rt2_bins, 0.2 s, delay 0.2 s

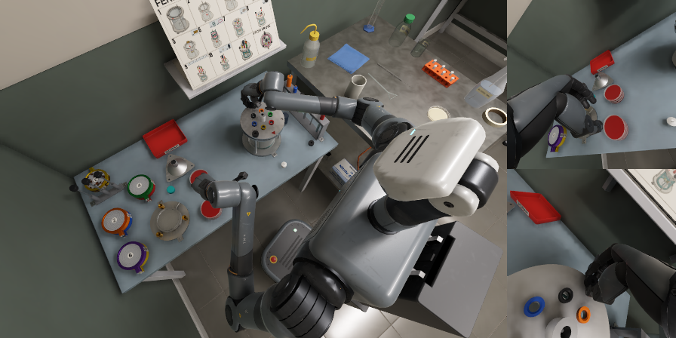R 643 -282 184, 1 0 -100, 100 -1 1, 17, tips 10 30 123, 25 61 124, 6 65 125, -13 42 56. L 476 133 245, 1 1 -100, -100 -3 -1, 37, tips 17 -20 124, 26 -73 125, 6 -73 125, -13 -40 66. Base. Camera 177 230 1043, 27 -30 -92, -77 -64 -2

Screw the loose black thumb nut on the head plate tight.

0 128 128 128 129 128 100 254 128 128 128 128 129 129 128 128 128 128 128 128 128 128 128 128 128 128 157 128 128 128 128 128 128 128 128 128 128 128 128 128 128 128
